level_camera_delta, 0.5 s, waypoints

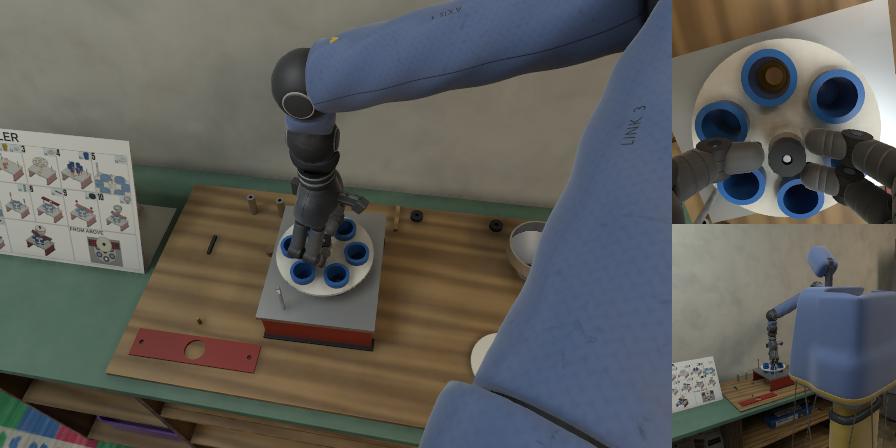R -52 738 524, 0 100 0, -45 0 -89, 29, tips 0 -27 158, 15 25 160, -15 24 160. Camera 907, -3 79 61, 100 4 0

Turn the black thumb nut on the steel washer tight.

R498499500500390501499t500501500i500500500m500500500
